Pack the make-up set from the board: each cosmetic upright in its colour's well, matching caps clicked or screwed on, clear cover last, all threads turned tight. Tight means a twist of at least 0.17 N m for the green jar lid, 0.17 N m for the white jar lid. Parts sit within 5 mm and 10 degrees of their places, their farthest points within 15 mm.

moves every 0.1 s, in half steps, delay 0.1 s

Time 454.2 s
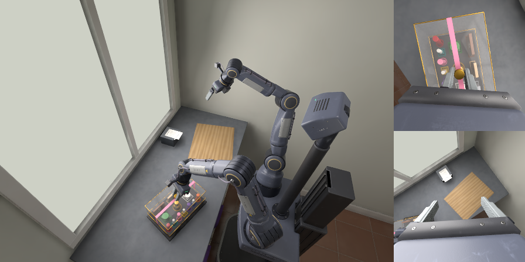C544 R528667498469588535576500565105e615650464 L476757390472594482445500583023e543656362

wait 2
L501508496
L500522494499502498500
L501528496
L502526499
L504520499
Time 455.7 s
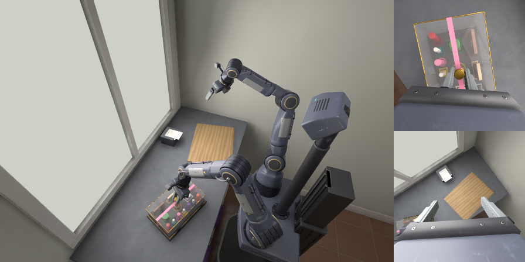C544 R528667498469588535576500565105e615650464 L476765389472594482445500584023e541658365

hold
hold
hold
hold
L502482499
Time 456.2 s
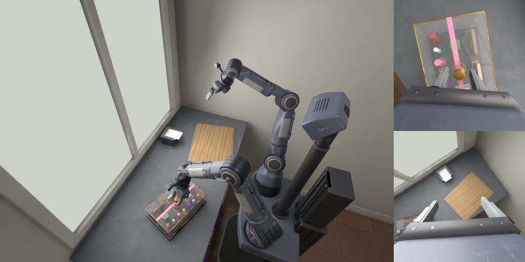C544 R528667498469588535576500565105e615650464 L476765389472594481445500584049e540658366

L502454499
L509428495
L522410489501500498500
L542412479504500493500
L563426468505498490500
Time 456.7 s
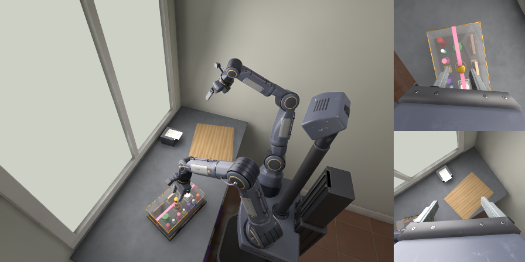C544 R528667498469588535576500565105e615650464 L479749388473595482446500584049e546654358

L582444460507500489500
L591462455507500489500
L594472452507500489500
L594480452505500490500
L586484459503500491500
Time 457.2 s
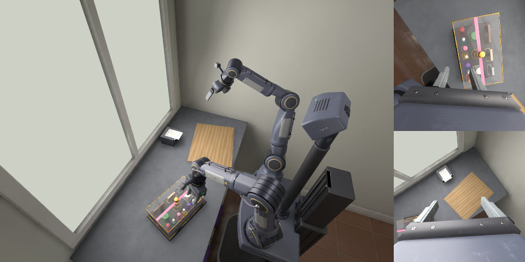C544 R528667498469588535576500565105e614650464 L501737377482598489446500584049e559647335

L565488467502500493500
L538492480
hold
hold
L502500499
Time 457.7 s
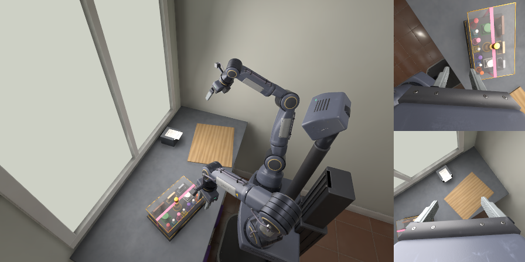C544 R527667498469588535576500565105e614650464 L512735371486598490446500584049e566648321

hold
hold
hold
hold
hold
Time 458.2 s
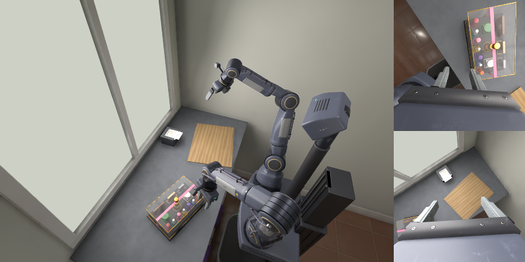C544 R527667498469588535576500565105e614650464 L512735371486598490446501584049e566648321

hold
hold
hold
hold
hold
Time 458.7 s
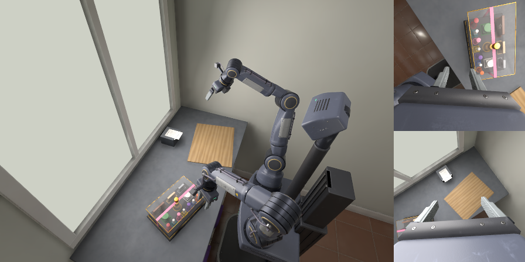C544 R527667498469588535576500565105e614650464 L512735371486598490446501584049e566648321

done
